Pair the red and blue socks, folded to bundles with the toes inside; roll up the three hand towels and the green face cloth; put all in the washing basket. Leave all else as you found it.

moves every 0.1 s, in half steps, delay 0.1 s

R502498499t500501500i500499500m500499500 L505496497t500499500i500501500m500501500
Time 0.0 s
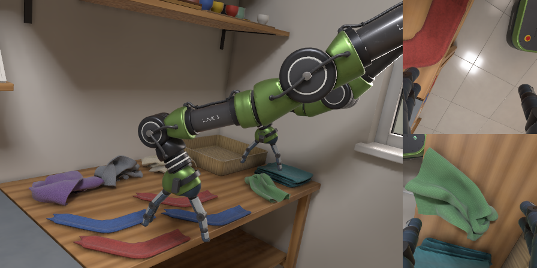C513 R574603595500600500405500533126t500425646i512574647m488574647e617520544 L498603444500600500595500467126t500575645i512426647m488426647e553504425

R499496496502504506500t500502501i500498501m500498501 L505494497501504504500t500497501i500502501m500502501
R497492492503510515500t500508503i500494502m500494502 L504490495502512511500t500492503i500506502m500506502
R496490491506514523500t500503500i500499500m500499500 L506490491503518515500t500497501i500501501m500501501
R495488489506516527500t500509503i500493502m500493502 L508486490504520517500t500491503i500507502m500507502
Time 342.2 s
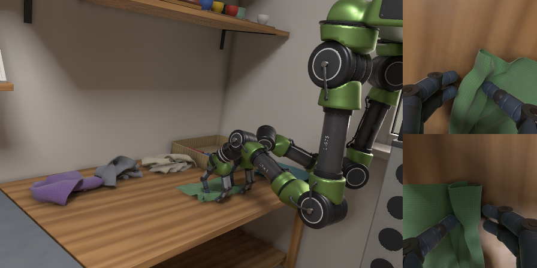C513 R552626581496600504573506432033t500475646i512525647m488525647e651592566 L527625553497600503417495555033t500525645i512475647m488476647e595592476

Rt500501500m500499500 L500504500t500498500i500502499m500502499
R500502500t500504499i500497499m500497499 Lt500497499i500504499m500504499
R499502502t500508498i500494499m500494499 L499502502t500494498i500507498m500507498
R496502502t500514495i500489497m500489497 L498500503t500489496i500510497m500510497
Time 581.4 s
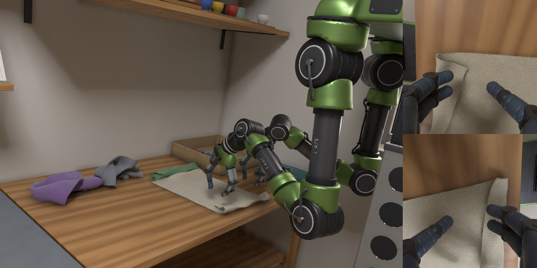C513 R561612574497600502571504429045t500469645i512530647m488531647e655592552 L527612540496600503422496562045t500531646i512470647m488469647e585591457

R421474564500496500500t500495500i500505500m500505500 L423474558t500505500i500495500m500496500
R421476564500496500500 L424476556
R423482565500496500500t500496500i500505500m500505500 L425480559498500499500t500505500i500496500m500496500
R423488565500496500500m500503500 L424486560
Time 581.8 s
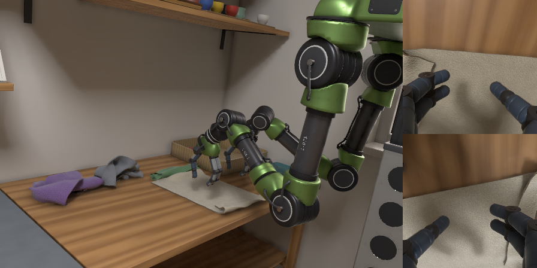C513 R546608586498600502572503431054t500464645i512535647m488535647e638592555 L514608550497600502421496561054t500536646i512465647m488465647e575593473

R424494563498498499500t500496500i500504500m500504500 L424494563t500504500i500496500m500495500
R424498563498498499500 L425498562498500499500
R424500563t500496500i500504500m500504500 L425500562t500504500i500496500m500496500
R426500564498498499500 L424500563498500499500
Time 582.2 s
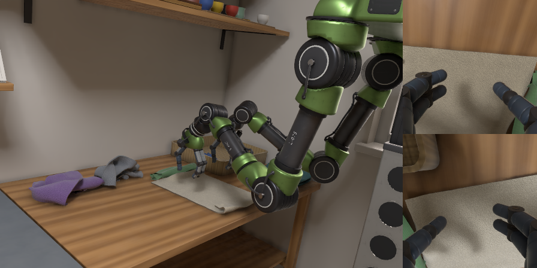C513 R535607595499600501573501432061t500460645i512538647m488539647e623588561 L502607559498600501421498561061t500540646i512462647m488461647e564590487

R426502564t500496500i500504500m500504500 L426502564t500504500i500496500m500496500
R426504564 L426504564
R425508566500500500500t500496500i500504500m500504500 L427506567500500500500t500503500i500496500m500496500
R424512568 L427512570
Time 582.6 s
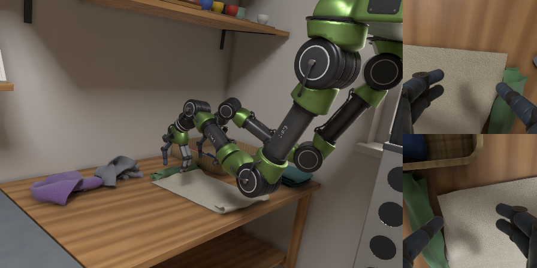C513 R519608608500600499574500433070t500456645i512543647m488543647e610582567 L487608572500600499421500561070t500544646i512457647m488457647e554585499

R423516569t500497500i500503500m500503500 L425516573t500503500i500497500m500497500
R423520569 L427520574
R437518557 L440516561
R464510534 L466510535
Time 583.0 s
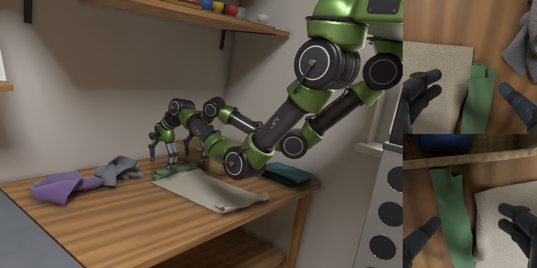C513 R506612620501600499574499433075t500453645i512545647m488546647e598573575 L474611585500600499421501561075t500547646i512455647m488454647e544577510

hold
hold
hold
L503498499
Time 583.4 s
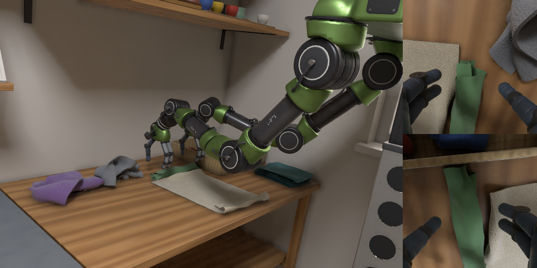C513 R503612623500600499574500433076t500453645i512546647m488546647e594570577 L471612588500600499421500561076t500547646i512454647m488454647e540574513

hold
hold
R500498500 L502498501
L502498501
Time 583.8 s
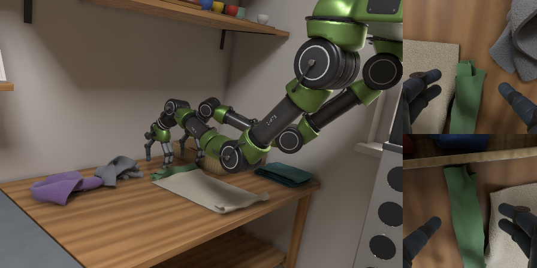C513 R503613623500600500574500433076t500453645i512546647m488546647e594570577 L471612588500600500421500561076t500547646i512454647m488454647e540574513

R501498498
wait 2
R501506503t500502500i500498500m500499500 L508506510498500499500t500498500i500501500m500501500
R501514506500502500500t500507500i500495500m500495500 L514514519499498497500t500494500i500505500m500505500
R501520510500504500500t500502500i500498500m500499500 L521520527498496496500t500499500i500501500m500501500
R502522511500506500500t500509500i500493500m500493500 L521520527t500493499i500507499m500506499
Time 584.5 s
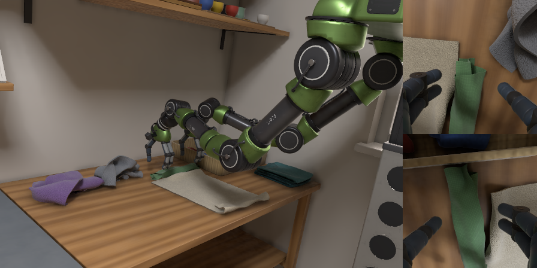C513 R502613624500600500574500433075t500454645i512545647m488546647e594569577 L471613589500600499421500561075t500546646i512455647m488454647e540573514

R501522510501506498500t500502500i500497500m500497500 L521520527497496498500t500497500i500503500m500503500
R502522508503506499500t500506500i500496500m500496500 L518522523t500494500i500505500m500505500
R501524506t500499500i500499500m500499500 L514524519499498497500t500499500i500501500m500501500
R502526501t500499500m500499500 L511524512
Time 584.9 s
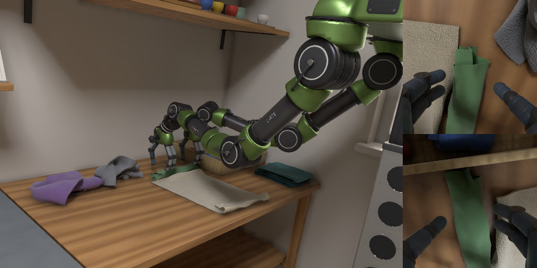C513 R502618626501600500571499430062t500460646i512540647m488540647e593569578 L475618595502600497419503559063t500540646i512460646m488460647e541572518

R502528501 L506524506t500501500
R503528499 L503526502
R500528500 L502528501
R501528498 L503526499m500501500
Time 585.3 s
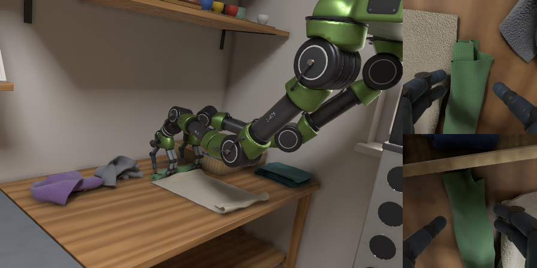C513 R502623626501600501571500429062t500460645i512539647m488540647e593569578 L476622596503600497419504559062t500540645i512461646m488460647e541571518

R501518498 L503518499
hold
hold
hold
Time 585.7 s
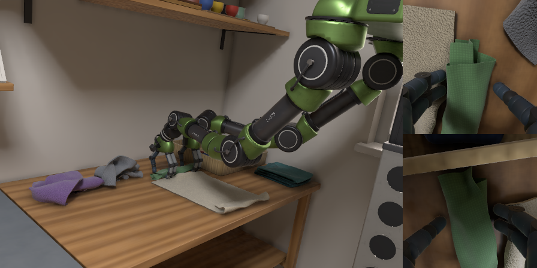C513 R502626626501600501571500429062t500460645i512539647m488540647e593569578 L476626597503600497419504559062t500540646i512461646m488461647e541571518

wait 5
Rt500502500i500499500m500499500 L502498497t500498500i500502500m500502500
Rt500505499i500496499m500496499 Lt500494499i500504500m500504500
R504498498t500501500i500499500m500499500 Lt500499500i500501500m500501500
R504498498499500502500t500504500i500497500m500497500 L502498497501500503500t500496500i500503500m500504500
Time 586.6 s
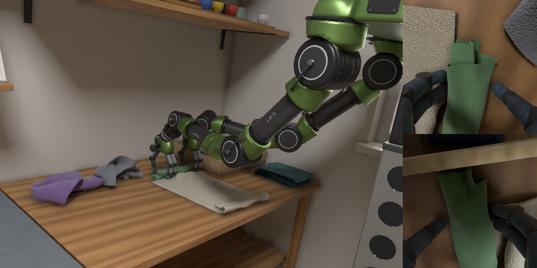C513 R502627626501600501571500429058t500462645i512537646m488538646e593569578 L476626596503600498419504559057t500537645i512463646m488463647e541572518

Ri500497500m500497500 Li500503500
Rt500505500i500495500m500495500 Lt500495500i500505500m500505500
Rt500505500i500495500m500495500 L503498499t500495500i500505500m500505500
Rt500505500i500495500m500495500 Lt500495500i500505500m500505500
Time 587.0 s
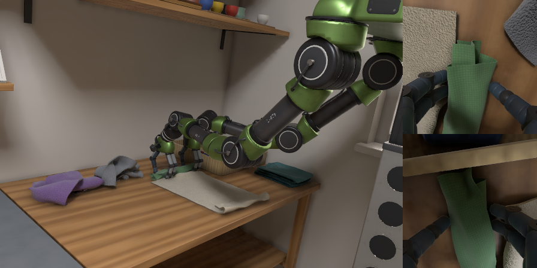C513 R502627626500600500571500429051t500466645i512534646m488534647e594569578 L476626596502600498419503559050t500534645i512466646m488466647e542572518

R504498498t500505500i500495500m500495500 L504500498t500495500i500505500m500505500
Rt500505500i500495500m500495500 Lt500495500i500505500m500505500
Rt500505500i500495500m500495500 L504500498502500501500t500496500i500505500m500505500
Rt500505500i500495500m500495500 Lt500495500i500505500m500505500
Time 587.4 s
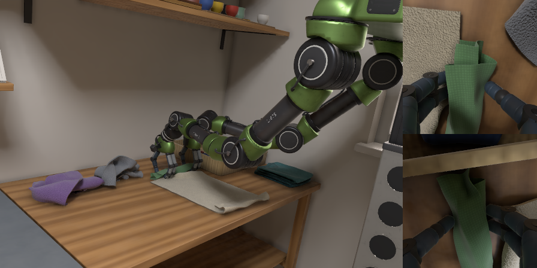C513 R502627626500600500571500429039t500472645i512528647m488529647e594569578 L476626596502600498419503559039t500528645i512471646m488471647e542572518

Rt500504500i500495500m500495500 Li500505500m500505500
Rt500505500i500495500m500495500 Lt500495500i500505500m500505500
R502498497i500495500m500495500 L502500497i500505500m500505500
Ri500498500m500498500 Lt500495500i500505500m500505500
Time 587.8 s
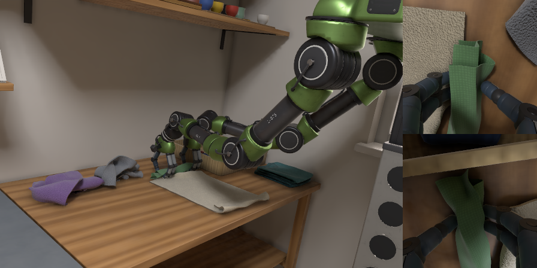C513 R502627626500600500571500429030t500476645i512523646m488524647e594569578 L477626596502600498419502559031t500523645i512475647m488475647e542573517

Rt500505498i500496499m500496499 Li500505500m500505500
Rt500509497i500494498m500493498 L501498498501500503500i500505500m500505500
R503500499i500494498 L503500499t500497499i500503499m500503499
Ri500495499 L503500499t500494498i500505498m500505498
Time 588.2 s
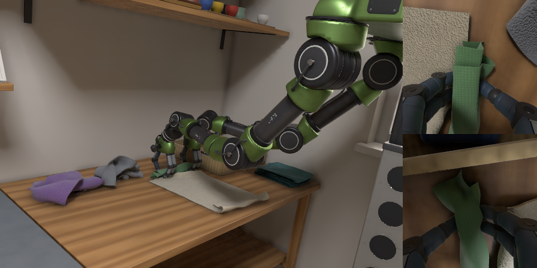C513 R503626626500600500571500429020t500482644i512519646m488519646e594570578 L477626596501600498419502559022t500519645i512480647m488480647e542573517

Rt500503499i500496499m500497499 Lt500491497i500506498m500507498
Rt500503500m500497500
Ri500497500 Li500504499
Lt500498500i500502500
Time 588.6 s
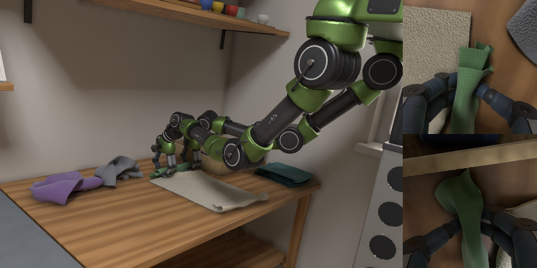C513 R503627626500600500571500429009t500488642i512514645m488514645e595570578 L477626596501600499419501559010t500512643i512485645m488485645e543573517

Lt500501501i500500501m500500501
Rt500499501 Li500499501
Rt500498502i500501501m500500501 Lt500502501
Rt500498502m500501501
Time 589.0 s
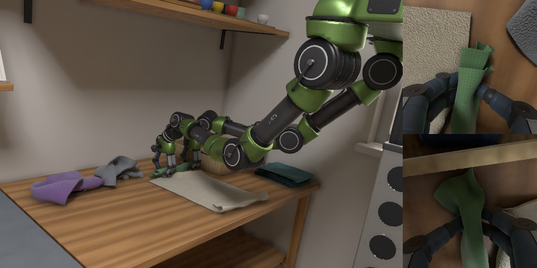C513 R503627626500600500571500429007t500488643i512513645m488513645e595570578 L477626596501600499419501559009t500512644i512486646m488486646e543573517

Rt500498501 Lt500502501m500499500
Li500499501
hold
Li500499501
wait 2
Rt500499501i500501501m500501501 Lt500501501i500500501m500499501
R501496498t500500501i500500501m500499500 L501498498t500499500i500501500
R501494498t500504499i500497499m500497499 L501496498t500496499i500503499m500502500
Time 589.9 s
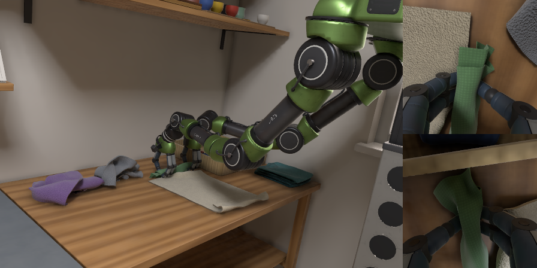C513 R503627626500600500571500429011t500486645i512514646m488514646e595570578 L477626596501600499419501559012t500514645i512485646m488485646e543573517

R502488497t500508497i500493498m500493498 L502490497t500492497i500506498m500505499
R504482498t500506497i500494498m500495498 L504482498m500505498
R504474498t500503499i500497499m500497499 L504474498503498499500m500504499
R504468498500502500500t500500501i500499500m500499500 L505470496t500499500i500502500m500502500
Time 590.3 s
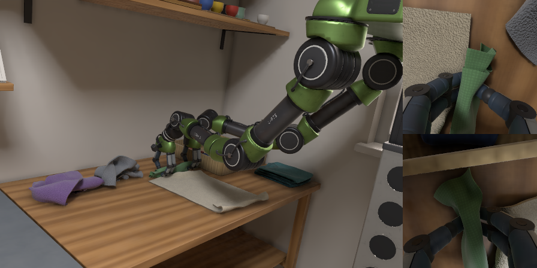C513 R503625626500600500571500429002t500491643i512510645m488510645e595570578 L477625596500600499419501559003t500509643i512489645m488488646e543573516

R507464497t500499501i500501500m500501501 L505466496t500501501i500501500m500501500
R508460495t500498501i500501501 L508462495502500501500i500500501m500500501
R513454494498500499500 L512454496t500501501
R521446492 L520446494
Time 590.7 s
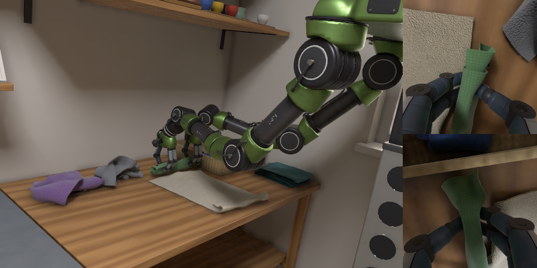C513 R503620625500600500570500429004t500490644i512511646m488511646e595570577 L477620595501600500419501558004t500510644i512489646m488488646e543574516

R529436492500502500500 L526438493
R533432490m500501500 L529432492
R533430493500502500500i500501500 L532430494
R538432496t500499500 L537432498
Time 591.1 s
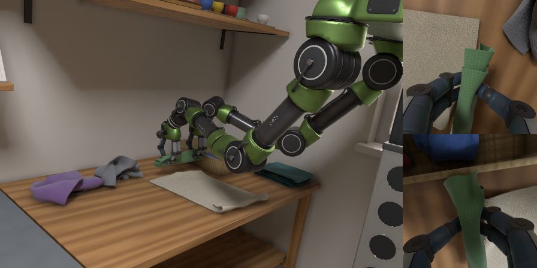C513 R507609624500600500570500428005t500489645i512511646m488511646e597572577 L481610594500600501419500558005t500511645i512489646m488488647e545575515

R544440505498502499500t500499501 L543440506
R554450515498504499500 L553448517
R561458527 L561458527498502499500
R567464536500504500500 L566464535
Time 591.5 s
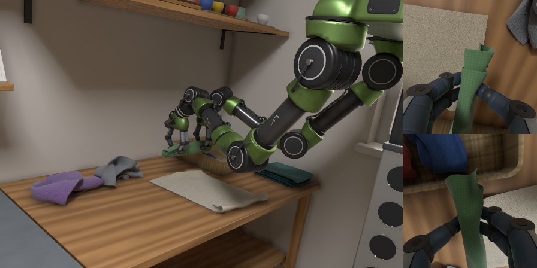C513 R514599624500600499569500427007t500488645i512512646m488512646e600574577 L488599595500600501419500559005t500511645i512489646m488488647e547575517

R569468537500504500500 L570468540500502500500
R570470540 L570470540500502500500
R556476531 L556476531
R534486517501502498500 L534484517t500501501
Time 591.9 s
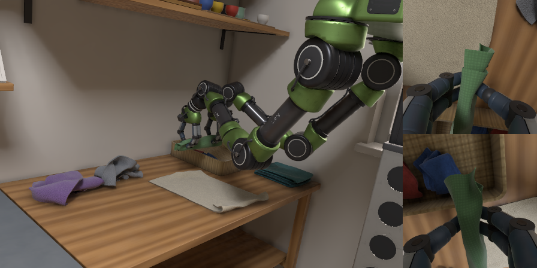C513 R524594630499600499567500426007t500488646i512512646m488512646e605576579 L498594601500600500420500559005t500511645i512489646m488488647e550573521

hold
hold
Lt500499500
hold
